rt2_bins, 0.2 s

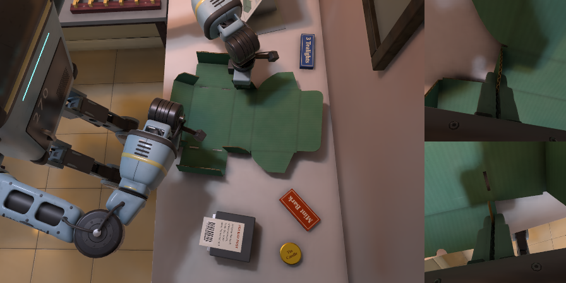R 418 -26 66, -5 -1 -100, 5 -100 1, 2. L 588 201 57, 4 1 -100, 5 -100 0, 2. Base. Camera 660 -291 1005, -14 28 -95, 98 19 -9

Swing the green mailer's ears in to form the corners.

0 135 128 128 126 160 128 248 125 128 130 130 110 128 248 128 128 128
